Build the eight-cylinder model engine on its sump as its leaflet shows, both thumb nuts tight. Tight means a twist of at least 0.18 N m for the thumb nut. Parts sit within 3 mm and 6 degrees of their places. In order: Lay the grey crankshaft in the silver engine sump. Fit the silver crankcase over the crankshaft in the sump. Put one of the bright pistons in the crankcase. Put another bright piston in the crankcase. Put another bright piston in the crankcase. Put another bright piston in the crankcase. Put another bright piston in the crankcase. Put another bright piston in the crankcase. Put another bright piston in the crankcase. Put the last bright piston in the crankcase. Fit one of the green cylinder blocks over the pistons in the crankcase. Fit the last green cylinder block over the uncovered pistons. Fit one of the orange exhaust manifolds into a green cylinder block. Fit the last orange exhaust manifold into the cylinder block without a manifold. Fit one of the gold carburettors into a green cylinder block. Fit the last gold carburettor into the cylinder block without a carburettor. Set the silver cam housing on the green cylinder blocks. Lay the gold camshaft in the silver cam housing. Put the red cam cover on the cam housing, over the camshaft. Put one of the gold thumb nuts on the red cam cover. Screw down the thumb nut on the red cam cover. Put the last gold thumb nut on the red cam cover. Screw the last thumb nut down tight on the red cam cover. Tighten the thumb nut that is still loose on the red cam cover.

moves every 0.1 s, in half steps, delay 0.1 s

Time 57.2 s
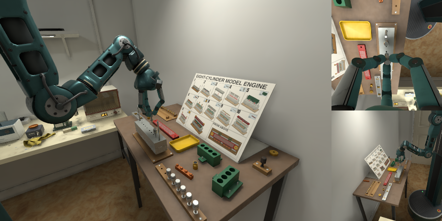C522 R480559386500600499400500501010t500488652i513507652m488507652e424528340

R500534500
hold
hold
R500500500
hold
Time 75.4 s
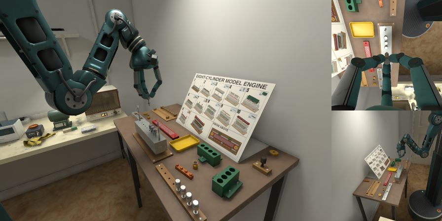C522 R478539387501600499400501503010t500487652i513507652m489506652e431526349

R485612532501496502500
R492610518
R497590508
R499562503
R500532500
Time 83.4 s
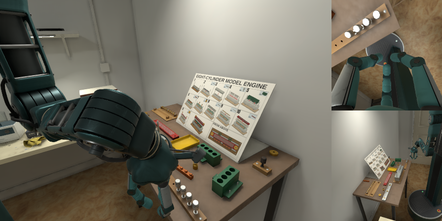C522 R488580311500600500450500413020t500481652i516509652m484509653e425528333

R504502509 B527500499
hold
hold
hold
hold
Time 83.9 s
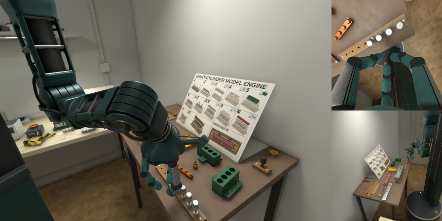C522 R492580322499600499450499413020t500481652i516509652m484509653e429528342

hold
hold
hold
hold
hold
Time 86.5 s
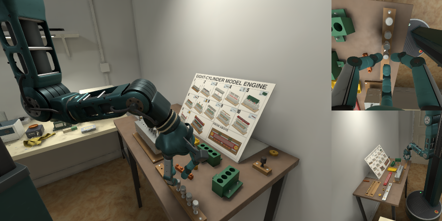C522 R500584332500600500400500493023t500480652i517510652m483510653e418528346

R501528502
R500516500
hold
hold
hold
Rt500503500i498499500m503498500
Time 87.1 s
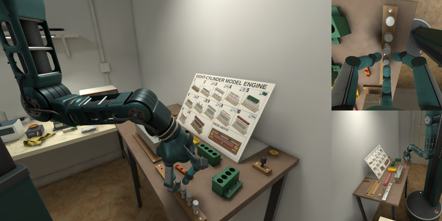C522 R500588332500600500400500493026t500479652i518510652m482511653e418528346

Rt500505500i496498500m505497500
Rt500505500
Rt500505500i496498500m505497500
Rt500505500i496498500m505497500
Rt500505500i496498500m505497500
Rt500501500i499499500m502499499
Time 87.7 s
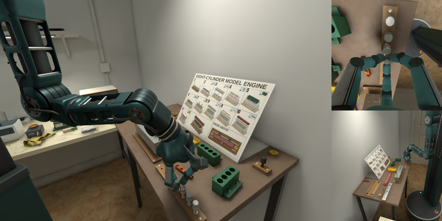C522 R500588332500600500400500493014t500485653i514508653m487507653e418528346

Rt500504498i495497497m506496496
Rt500507495i491495494m510494493
Rt500509495i489493493m512493493
hold
Ri490494495
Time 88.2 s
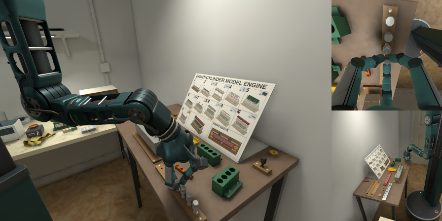C522 R500588332500600500400500493011t500486652i512507652m489506652e418528346

hold
hold
R500480500
R501458502
R501426508500496500500
R504404520500490500500
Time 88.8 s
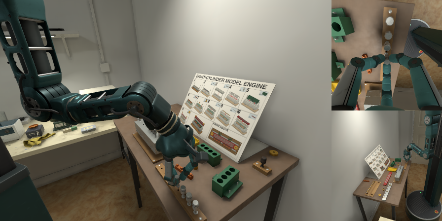C522 R500583332500600500400500492011t500486652i512507652m489506652e418528346

R505396545500480500500
R505404571501468502500
R502422596501460502500
R498440611501454502500
R485458623503454501500
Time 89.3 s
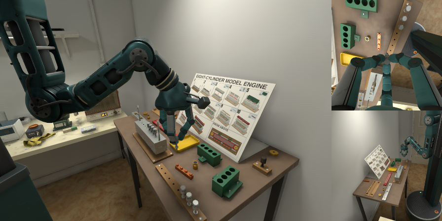C522 R501559348501600499405500468011t500486652i512507652m489506652e423528345

R476470626503454501500
R463482625503454501500
R453490623503454501500
R442496618503454501500
R435500615503452501500
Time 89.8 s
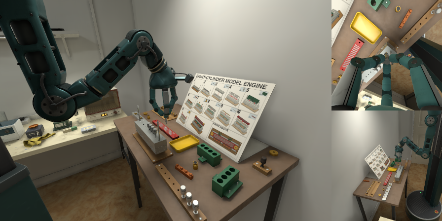C522 R492553380500600499425500433011t500486652i512507652m489506652e426528345

R425506606503452501500
R417514599503452501500
R413524587503450501500
R412532577501450502500
R429540565501458502500
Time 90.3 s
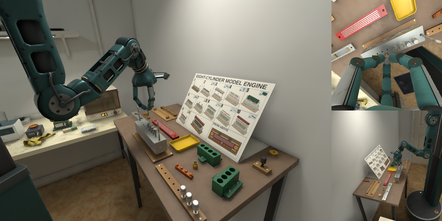C522 R472557405501600500460500408011t500486652i512507652m489506652e425528345

R451546559503466501500
R471546544503476501500
R485542528503486501500
R494526511
R497512503
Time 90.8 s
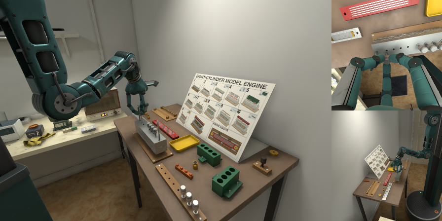C522 R463567416500600500481500402011t500486652i512507652m489506652e425528346

hold
R500500500
hold
R502504499495500498500
R502508499490500496500
R500508500i490493494m510494494
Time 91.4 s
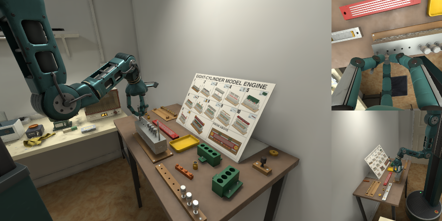C522 R463568416501600499481499402011t500486652i512507652m489506652e425528345

R500510500
R500510500
R500510500
R500508500i490493494
R500508500i490493494
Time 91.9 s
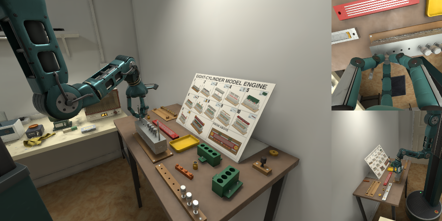C522 R463570416502600496481496402011t500486652i512507652m489506652e425528346

R500506500i490493494
Ri491493494
Ri491493494
Ri491493494
Rt500506497i493495496m508495496
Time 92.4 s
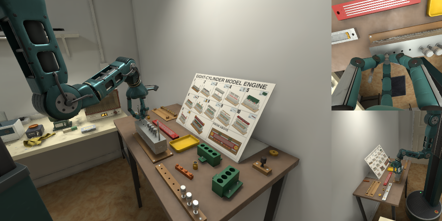C522 R463572416502600496481496402011t500486652i512507651m489506652e425528346

Rt500502499i498498499m503498499
Rt500499500i501500500m499500500
Rt500499500m499501500
Rt500498500i501501500m498501500
Rt500498500i502501500
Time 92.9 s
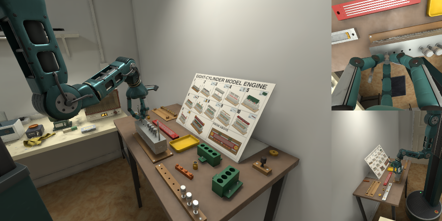C522 R463572416502600496481496402014t500485652i514508652m487507653e425528346

Rt500498500m498501500
Rm497501500
Rt500499500
Rt500499500
hold
Rt500499500
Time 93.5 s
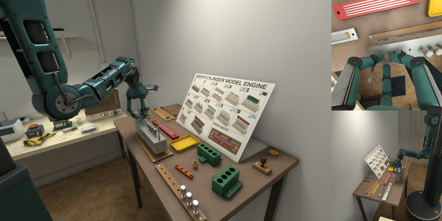C522 R463572416502600496481496402020t500482652i516509652m484509653e425528346

hold
R499498498
R499482498
R503462497498502501500
R520448490500510500500
R540446477500520500500
R566454456500534500500
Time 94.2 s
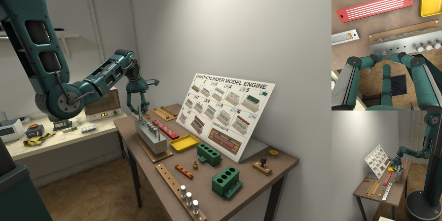C522 R465564414502600496477497403020t500481652i516509652m484509653e426528347

R585466437501542502500
R593480421501546502500
R591488411500546500500
R584496399499544498500
R577502393499542498500
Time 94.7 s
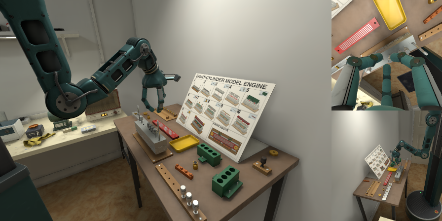C522 R487557396499600497443497418020t500481652i516509652m484509653e429528348

R567506384499542498500
R559510381499542498500
R548514375499542498500
R539518372499542498500
R526524373499542498500
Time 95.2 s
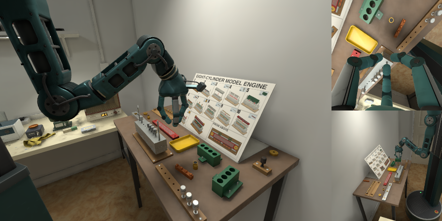C522 R502559366499600499417498444020t500481652i516509652m484509653e429528346

R516530375499542498500
R503542376499544498500
R496552383499544498500
R490566402499540498500
R489574425499532498500
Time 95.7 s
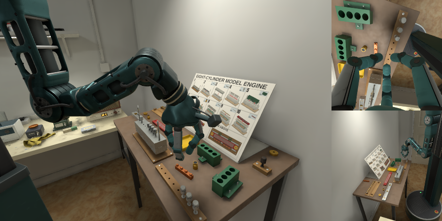C522 R504569335499600501402500479020t500481652i516509652m484509653e426528345

R491570456497520499500
R496554480497510499500
R500532494
hold
hold
